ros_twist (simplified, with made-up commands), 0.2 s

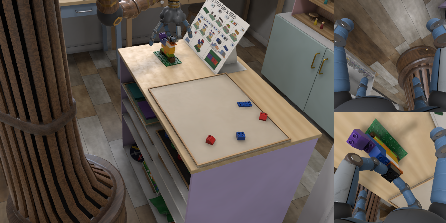R 700 -203 910, -1 0 -100, -58 -81 0, 25, tips 0 -22 162, 116 0 177, 0 23 162, -116 0 177. L 429 493 640, 0 0 -100, 85 -53 0, 195, tips 0 110 179, 110 0 179, 0 -110 179, -110 0 179. Base. Camera -848 -930 1787, 71 33 -62, 46 -89 5

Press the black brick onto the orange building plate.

right_twist: {linear: {x: 0.001, y: 0.001, z: -0.017}, angular: {x: 0.00, y: 0.00, z: 0.00}}
right_gripper: {position: 0.011}
right_thumb: {thumb_x: 0.000, thumb_y: 0.000, thumb_z: 0.000}
right_index: {index_x: 0.000, index_y: 0.000, index_z: 0.000}
right_middle: {middle_x: 0.000, middle_y: 0.000, middle_z: 0.000}
right_ring: {ring_x: 0.000, ring_y: 0.000, ring_z: 0.000}
left_twist: {linear: {x: 0.000, y: 0.000, z: 0.000}, angular: {x: 0.00, y: 0.00, z: 0.00}}
left_gripper: {position: 0.195}
left_thumb: {thumb_x: 0.000, thumb_y: 0.000, thumb_z: 0.000}
left_index: {index_x: 0.000, index_y: 0.000, index_z: 0.000}
left_middle: {middle_x: 0.000, middle_y: 0.000, middle_z: 0.000}
left_ring: {ring_x: 0.000, ring_y: 0.000, ring_z: 0.000}
cmd_vel: {linear: {x: 0.000, y: 0.000}, angular: {z: 0.00}}
